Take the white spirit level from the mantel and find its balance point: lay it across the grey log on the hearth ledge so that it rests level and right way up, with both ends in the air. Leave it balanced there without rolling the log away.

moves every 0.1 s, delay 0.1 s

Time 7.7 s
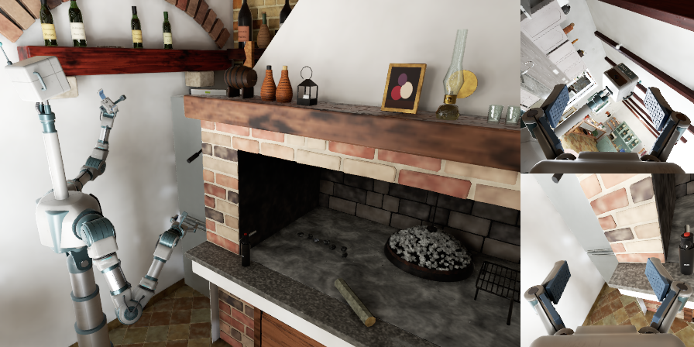C519 R409696643520507598591536479096e362746544 L310551704540464416434425500096e267640725

L524486486527475495500e500457483
L519487490526476497500e499459482
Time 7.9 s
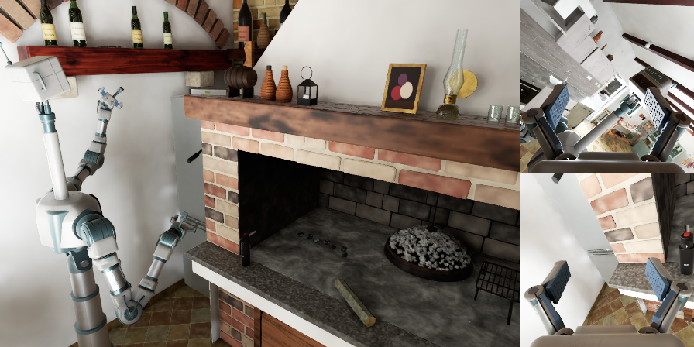C519 R409696643520507598591536479096e362746544 L317548700555479419433432472096e267631722

L515487494525477498500e495462481
L509488497524479498500e493464480
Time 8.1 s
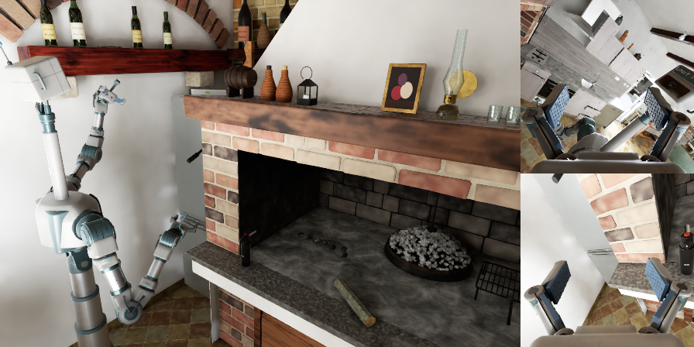C519 R409695643520507598591536479096e362745544 L321546699568493427438442448096e266622717

L504488500523480499500e492468479
L500488502521481500500
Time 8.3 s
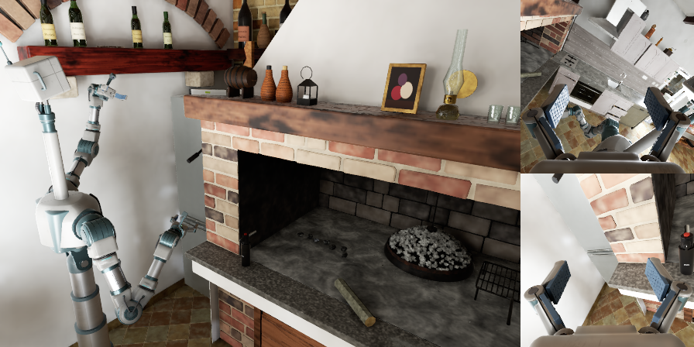C519 R409696643520507598591536479096e362746544 L322543698578504437446454429096e264615713

L496488503519482501500
L492489504517484501500
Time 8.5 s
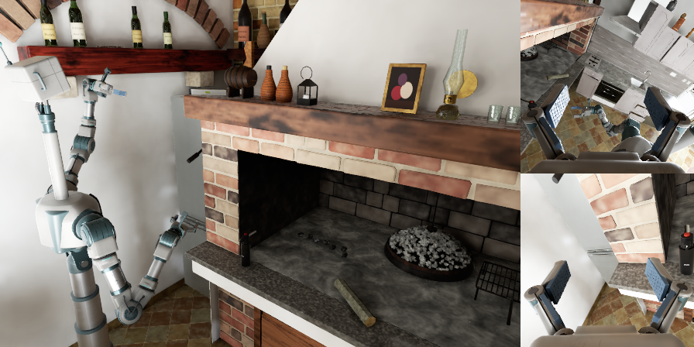C519 R409695643520507598591536479096e362746544 L322541699586513450456467416096e261608708

L489490504515485501500
L488490504513487502500
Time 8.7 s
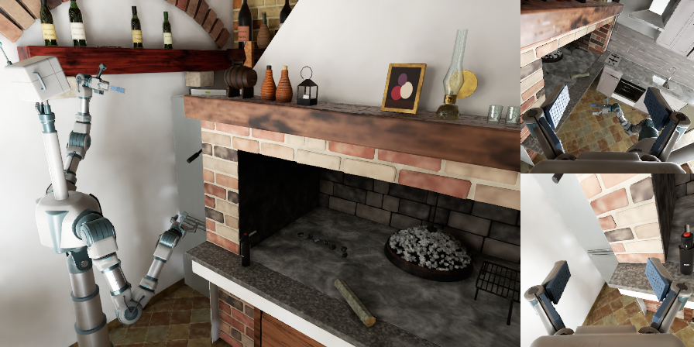C519 R409696643520507598591536479096e362746544 L321539700591519462467478408096e258604704

L488491503512488502500
L488492502510490502500
